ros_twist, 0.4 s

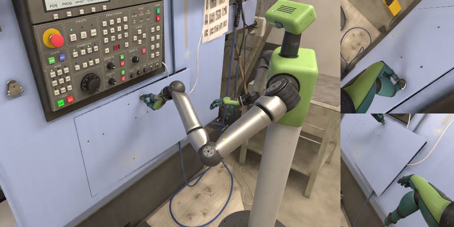R 358 -203 199, 51 9 -85, 84 15 52, 96, tips 15 -12 123, 21 105 124, 4 107 125, -13 107 122, -28 104 102. L 665 170 431, 93 -38 -1, -2 -5 100, 0, tips 16 -40 124, 16 -54 125, 7 -45 64, -10 -43 57, -22 -42 51. Camera 99 1254 1069, 32 -80 -51, -93 -36 -1

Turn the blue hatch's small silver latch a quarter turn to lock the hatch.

right_twist: {linear: {x: 0.000, y: 0.000, z: 0.000}, angular: {x: 0.00, y: 0.00, z: 0.00}}
right_gripper: {position: 0.096}
right_thumb: {thumb_x: 0.000, thumb_y: 0.000, thumb_z: 0.000}
right_index: {index_x: 0.000, index_y: 0.000, index_z: 0.000}
right_middle: {middle_x: 0.000, middle_y: 0.000, middle_z: 0.000}
right_ring: {ring_x: 0.000, ring_y: 0.000, ring_z: 0.000}
right_little: {little_x: 0.000, little_y: 0.000, little_z: 0.000}
left_twist: {linear: {x: -0.023, y: 0.010, z: 0.000}, angular: {x: 0.00, y: 0.00, z: -0.07}}
left_gripper: {position: 0.000}
left_thumb: {thumb_x: 0.000, thumb_y: 0.000, thumb_z: 0.000}
left_index: {index_x: 0.000, index_y: 0.000, index_z: 0.000}
left_middle: {middle_x: 0.000, middle_y: 0.000, middle_z: 0.000}
left_ring: {ring_x: 0.000, ring_y: 0.000, ring_z: 0.000}
left_little: {little_x: 0.000, little_y: 0.000, little_z: 0.000}
